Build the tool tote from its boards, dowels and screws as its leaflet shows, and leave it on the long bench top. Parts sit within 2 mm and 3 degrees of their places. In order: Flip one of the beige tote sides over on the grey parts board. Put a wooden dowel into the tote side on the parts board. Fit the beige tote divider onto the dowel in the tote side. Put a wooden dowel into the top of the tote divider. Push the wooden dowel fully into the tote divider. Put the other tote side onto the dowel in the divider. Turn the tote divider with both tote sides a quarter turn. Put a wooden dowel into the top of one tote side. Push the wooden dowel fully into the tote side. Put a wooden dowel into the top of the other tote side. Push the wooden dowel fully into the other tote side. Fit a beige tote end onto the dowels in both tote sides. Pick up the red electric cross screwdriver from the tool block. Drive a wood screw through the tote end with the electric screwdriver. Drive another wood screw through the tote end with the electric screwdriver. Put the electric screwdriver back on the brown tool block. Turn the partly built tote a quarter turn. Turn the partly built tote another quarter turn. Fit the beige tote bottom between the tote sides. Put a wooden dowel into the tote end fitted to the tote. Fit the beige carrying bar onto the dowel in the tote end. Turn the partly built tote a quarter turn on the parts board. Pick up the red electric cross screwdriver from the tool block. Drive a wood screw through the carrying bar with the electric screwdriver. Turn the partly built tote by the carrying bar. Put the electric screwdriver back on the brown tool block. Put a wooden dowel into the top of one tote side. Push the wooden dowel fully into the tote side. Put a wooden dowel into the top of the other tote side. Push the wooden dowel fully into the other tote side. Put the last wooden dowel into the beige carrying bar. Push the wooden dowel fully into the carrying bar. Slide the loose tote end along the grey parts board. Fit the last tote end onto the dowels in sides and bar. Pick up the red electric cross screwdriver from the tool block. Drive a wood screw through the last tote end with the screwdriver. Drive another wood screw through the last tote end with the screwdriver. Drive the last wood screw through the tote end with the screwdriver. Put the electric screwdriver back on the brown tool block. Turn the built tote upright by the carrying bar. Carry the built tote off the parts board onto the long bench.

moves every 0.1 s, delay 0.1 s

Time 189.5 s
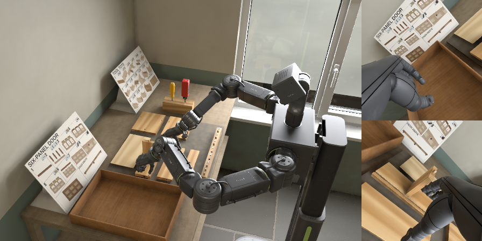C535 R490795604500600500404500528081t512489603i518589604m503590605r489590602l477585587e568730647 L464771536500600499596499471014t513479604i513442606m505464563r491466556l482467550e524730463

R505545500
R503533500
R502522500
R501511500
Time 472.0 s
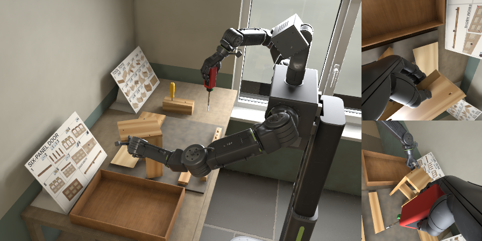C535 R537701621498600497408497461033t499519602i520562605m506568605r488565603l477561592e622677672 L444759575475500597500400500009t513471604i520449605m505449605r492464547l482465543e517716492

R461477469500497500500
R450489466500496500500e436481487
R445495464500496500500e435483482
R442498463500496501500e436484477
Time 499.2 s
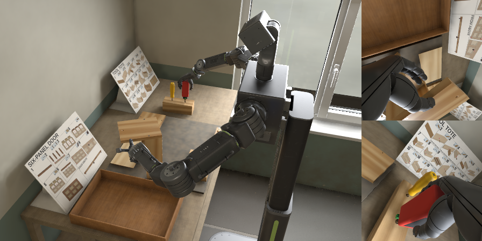C535 R511783730496600500408496539057t504506603i519573605m506578606r489576602l477571592e581704677 L447758565475500597500400500034t513484604i520438606m506437605r492466555l482467550e500711464

R501497498t505500501i499497500m498498500r500497500l500505499
R501493498t500505501m499494501r500493501
R501486498i500495500m500494500r500493501
R501479499m500495500r500497500e504484505
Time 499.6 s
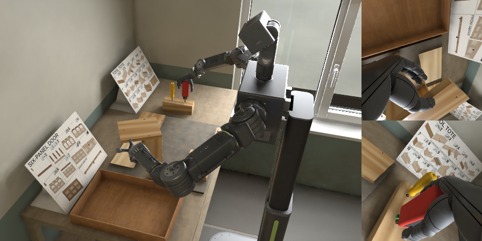C535 R511783730496600500408496539069t514499604i517578605m503583605r489580602l477578591e581703677 L447759565475500597500400500034t513484604i520438606m506437605r492466555l482467550e500711464

R501472499t499501500m500495500
R501467499t500510500i500495500m500498500
R501466498t499500500i500500501m500498500
R501467498i500501500
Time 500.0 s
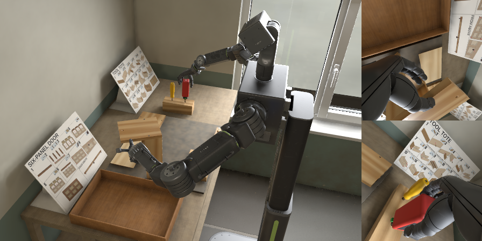C535 R511775730496600500408496539061t513504605i517576605m504578605r490577602l477578590e584697679 L447759565475500597500400500034t513484604i520438606m506437605r492466555l482467550e500711464

R501472498
R501479498
R501486498
hold
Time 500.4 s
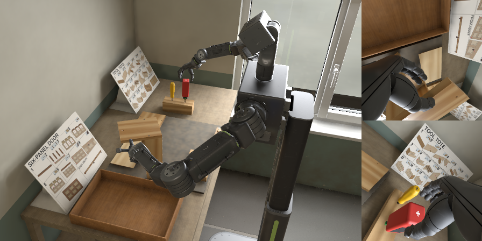C535 R511766730496600501408496539062t512502605i517576605m504577605r490577602l477578590e588692680 L447758564475500597500400500034t513484604i520438606m506437605r492466555l482467550e500711464

R501496499
hold
hold
hold
R501492498 L501494499
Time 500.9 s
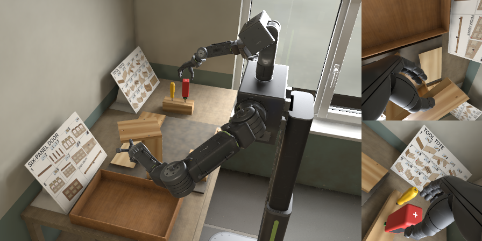C535 R511763730496600500408496539062t512502605i517576605m504577605r490577602l477578590e589691680 L447759565475500597500400500034t513484604i520438606m506437605r492466555l482467550e500711464

R501483498 L501487499
R501471498 L501474498
R501464499 L501464498
R501464498 L501454498
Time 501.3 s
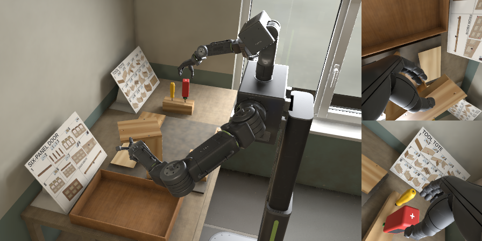C535 R511759730496600500408496539062t512502605i517576605m504577605r490577602l477578590e591690680 L447755565475500597500400500034t513484604i520438606m506437605r492466555l482467550e499710463

R501471498 L501450499
R500482498 L501450499
R500491499 L501454499e497480496
L501464499
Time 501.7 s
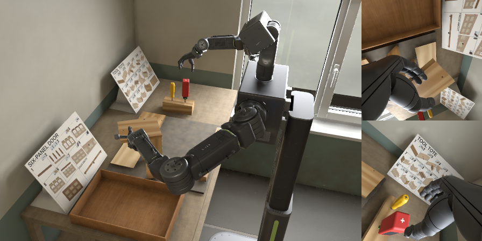C535 R511749730496600500408496539062t512502605i517576605m504577605r490577602l477578590e594687680 L447739564475500597500400500034t513484604i520438606m506437605r492466555l482467550e499703460

L501474499
L501486499
hold
hold
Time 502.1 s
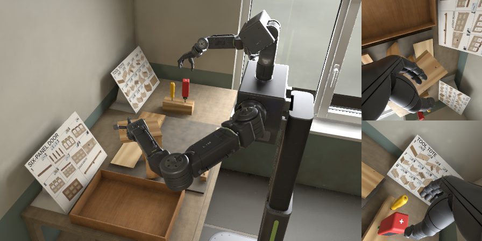C535 R511748730496600500408496539062t512502605i517576605m504577605r490577602l477578590e594687680 L447729564475500597500400500034t513484604i520438606m506437605r492466555l482467550e498698459

hold
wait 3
L501500497
L500500497
hold
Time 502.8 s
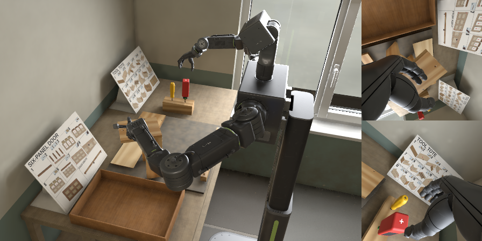C535 R511748730496600500408496539062t512502605i517576605m504577605r490577602l477578590e594687680 L447729564475500597500400500034t513484604i520438606m506437605r492466555l482467550e498698459

hold
L501500499
hold
B500499500
B500493500
B500482500
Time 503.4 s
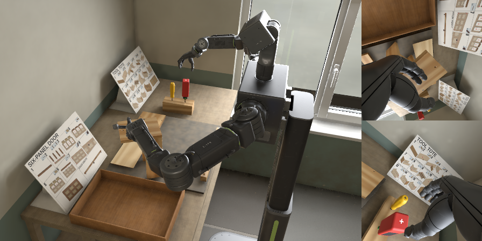C535 R511748730496600500408496539062t512502605i517576605m504577605r490577602l477578590e594687680 L447729564475500597500400500034t513484604i520438606m506437605r492466555l482467550e498698459

B499469500
B499457500
B499449500
B499444500
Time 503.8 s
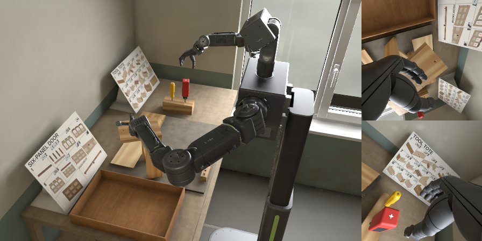C535 R514748739496600501408496539062t512502605i517576605m504577605r490577602l477578590e597687691 L450729573475499597500400499034t513484604i520438606m506437605r492466555l482467550e502698470

B498444500
B498447500
B499455500
B499465500
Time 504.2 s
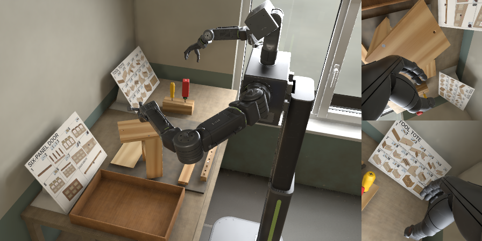C535 R522749763496600500408496539062t512502605i517576605m504577605r490577602l477578590e604687712 L458729597475500597500400500034t513484604i520438606m506437605r492466555l482467550e509698491

B500477500
B500489499
hold
hold
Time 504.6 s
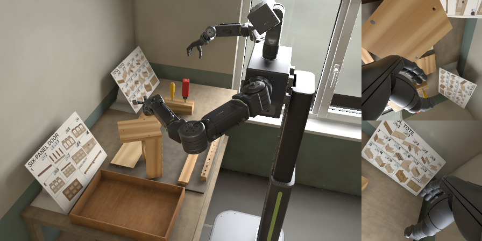C535 R525749774496600500408496539062t512502605i517576605m504577605r490577602l477578590e608687723 L461729607475500597500400500034t513484604i520438606m506437605r492466555l482467550e512698501

hold
hold
hold
hold
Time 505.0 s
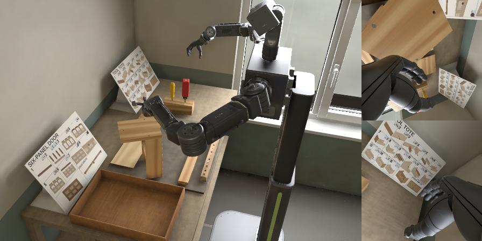C535 R525748772496600501408496539062t512502605i517576605m504577605r490577602l477578590e608687722 L460729605475500597500400500034t513484604i520438606m506437605r492466555l482467550e512698501

hold
hold
hold
hold
